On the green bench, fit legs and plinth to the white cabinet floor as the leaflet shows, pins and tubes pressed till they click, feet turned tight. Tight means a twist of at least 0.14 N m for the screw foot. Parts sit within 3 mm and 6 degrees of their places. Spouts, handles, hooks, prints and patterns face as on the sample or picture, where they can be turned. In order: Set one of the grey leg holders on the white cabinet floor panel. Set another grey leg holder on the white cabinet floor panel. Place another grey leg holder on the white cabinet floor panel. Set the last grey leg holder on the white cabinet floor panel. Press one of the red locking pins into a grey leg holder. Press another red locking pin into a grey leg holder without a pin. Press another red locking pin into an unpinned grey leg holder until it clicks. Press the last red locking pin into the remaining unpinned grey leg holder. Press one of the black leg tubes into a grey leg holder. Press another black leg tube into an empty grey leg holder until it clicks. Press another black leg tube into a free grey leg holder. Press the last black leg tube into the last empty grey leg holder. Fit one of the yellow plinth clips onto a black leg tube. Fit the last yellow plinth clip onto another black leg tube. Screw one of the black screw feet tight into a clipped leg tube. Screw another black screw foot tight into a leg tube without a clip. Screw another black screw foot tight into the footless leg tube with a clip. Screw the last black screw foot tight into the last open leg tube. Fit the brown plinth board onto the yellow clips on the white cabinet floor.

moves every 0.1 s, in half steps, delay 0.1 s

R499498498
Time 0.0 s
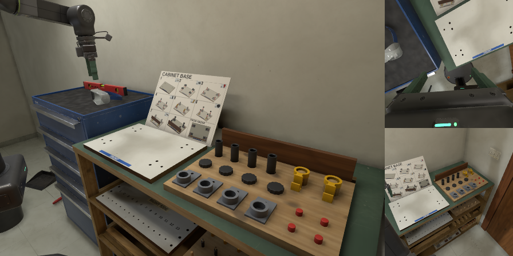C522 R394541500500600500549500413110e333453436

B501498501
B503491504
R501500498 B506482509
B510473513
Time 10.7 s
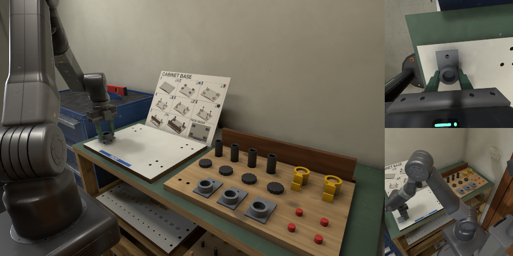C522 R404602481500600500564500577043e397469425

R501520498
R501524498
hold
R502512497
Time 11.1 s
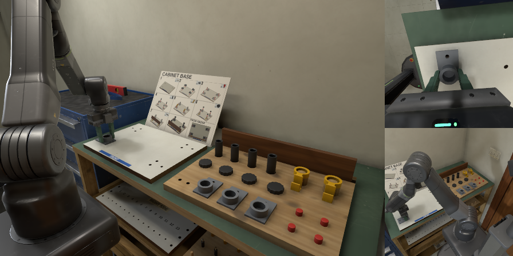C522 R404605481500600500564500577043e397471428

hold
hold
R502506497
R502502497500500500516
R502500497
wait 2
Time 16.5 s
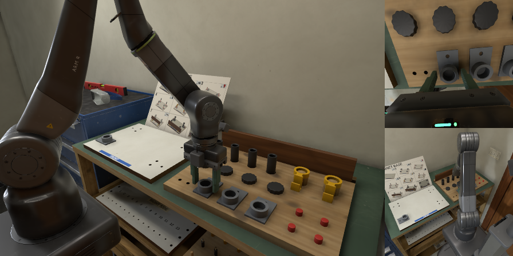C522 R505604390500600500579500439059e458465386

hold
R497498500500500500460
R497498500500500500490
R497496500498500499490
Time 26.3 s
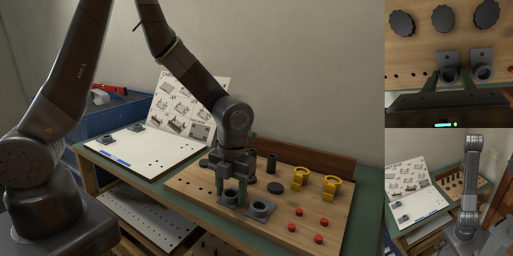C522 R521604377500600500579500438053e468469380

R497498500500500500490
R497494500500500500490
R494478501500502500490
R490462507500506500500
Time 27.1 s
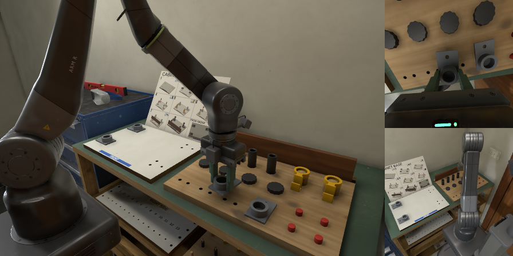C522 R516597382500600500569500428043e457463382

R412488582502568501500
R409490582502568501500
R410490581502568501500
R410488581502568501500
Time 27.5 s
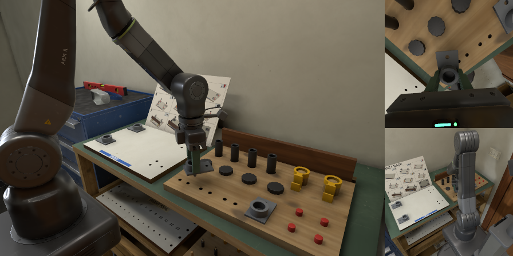C522 R497593399500600499526499404043e443458387

R412488582502568501500
R412490582502568501500
R413492580502566501500
R420490573502562501500
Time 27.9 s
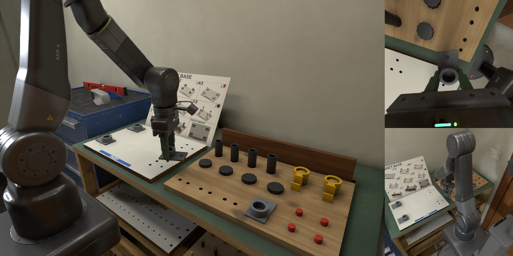C522 R475590419500600500469500405043e430456391

R438492556502548501500
R459496537502532501500
R482498519502516501500
hold
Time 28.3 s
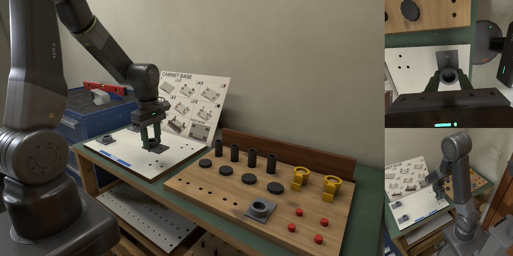C522 R461589432500600500437500422043e423455394

hold
hold
hold
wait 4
R501520498
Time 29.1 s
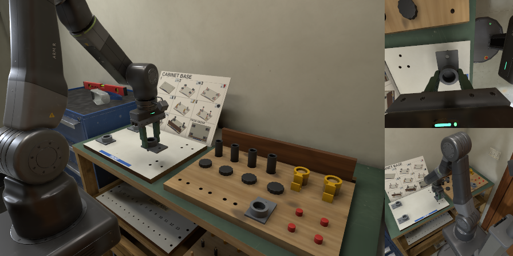C522 R461589433500600500436500424043e423455394

R501540498
R501550498
R500548497
R498536499
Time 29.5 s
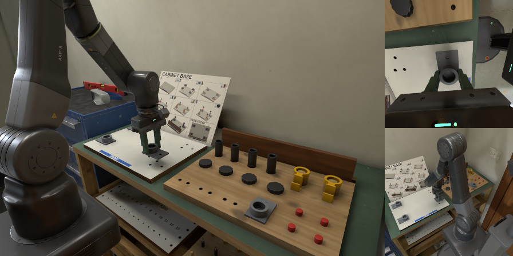C522 R461595433500600500436500424043e426458400

R498524499
R498520499
R501520498
R501520498
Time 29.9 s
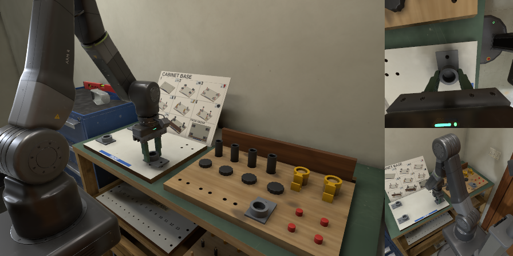C522 R461603433500600500436500424043e430461407

R498520499
R498516499
hold
hold
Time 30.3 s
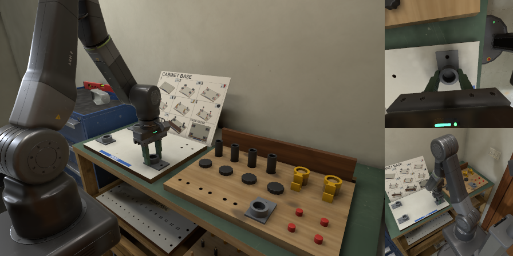C522 R461605433500600500436500424043e431462409

R500506500
R500502500500502500516
R500500500
hold
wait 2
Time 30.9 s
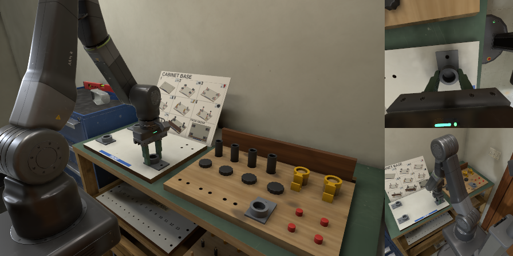C522 R461605433500600500435500424043e431463409

hold
R500496497
R500478497
R505458493500496500500
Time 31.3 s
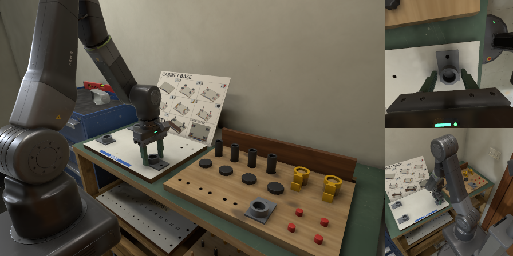C522 R461605433500600500435500424059e431462409

R529450469500480500500
R561456443500462500500
R584472425500450500500
R594486417500444500500
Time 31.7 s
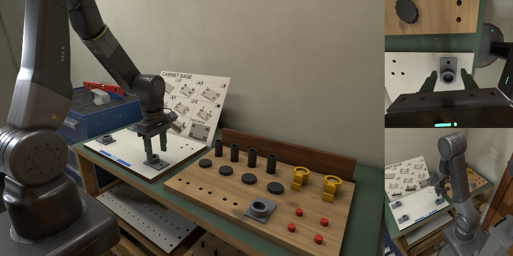C522 R466597428500600500443500418059e430458398

R596494414498440499500
R596496411500440497500
R596498411500440497500
R597498412498440499500
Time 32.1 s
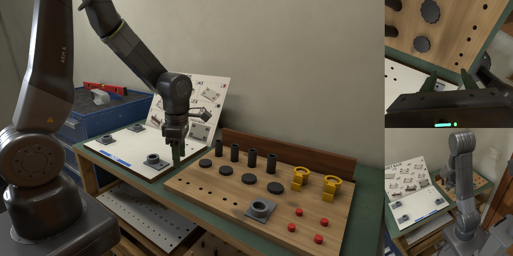C522 R489594408499600501488501401059e440458390

R596498411498440499500
R596496411498440499500
R596496411498440499500
R597496412498442499500
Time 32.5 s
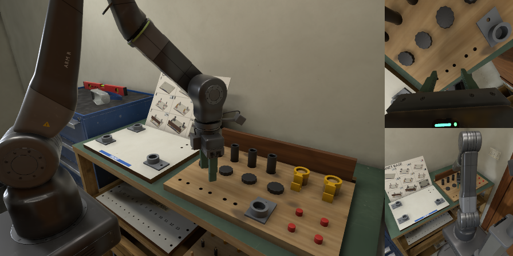C522 R510593389499600501533501406059e453462383

R593496414498442499500
R587498420498446499500
R569498438500458497500
R545498458500472497500
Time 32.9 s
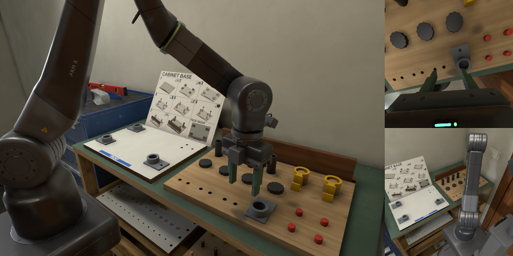C522 R530592370499600501570501428059e466467375

R520498480498484499500
hold
R499500502498500499500
hold
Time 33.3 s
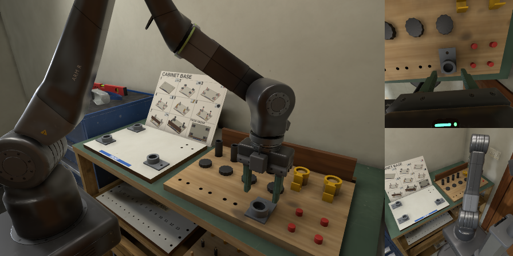C522 R537592364499600500579501439059e470470372

R497498500
hold
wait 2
R494498501
hold
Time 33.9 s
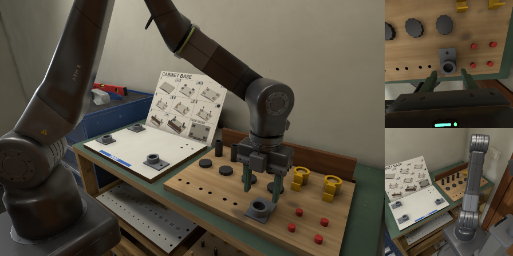C522 R537592365500600500579500439059e470470372

hold
hold
R499514502
R499530502
R497538500
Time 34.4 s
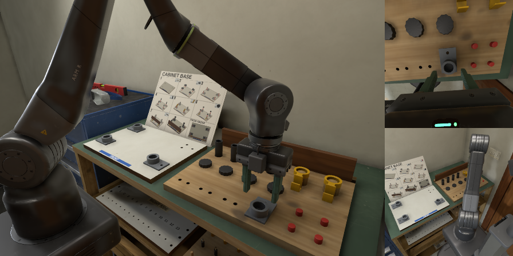C522 R536592365500600500579500439059e470470373

R497538500
R498534499
R498530499500500500460
R497516500501500498460
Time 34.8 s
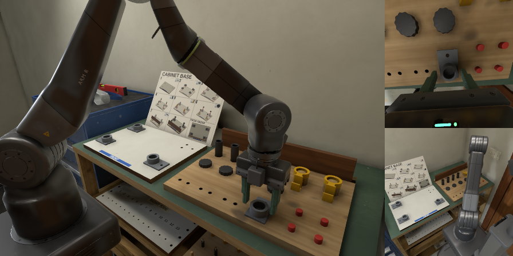C522 R536602365500600500579500439059e475474373

R497504500501500498460
hold
R497498500500500500460
R497498500500500500490
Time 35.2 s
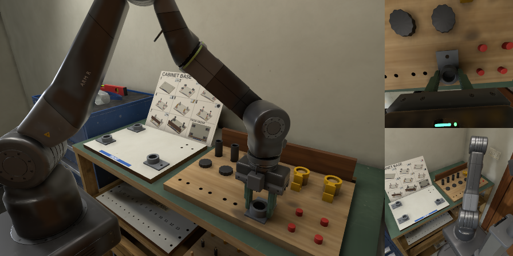C522 R536604365500600500579500439043e476475373

R497494500500500500490
R497476500500500500490
R494456508500504500500
R479444539500518500500
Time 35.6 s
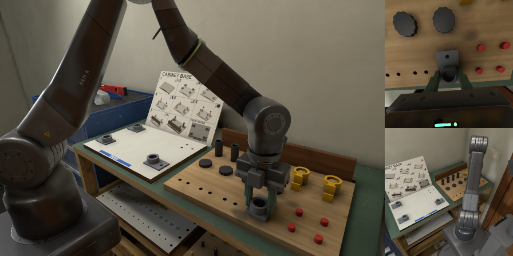C522 R536601365500600500579500438043e475474373

R463442572500534500500
R448458596500544500500
R445476608500550500500
R444486612500552500500
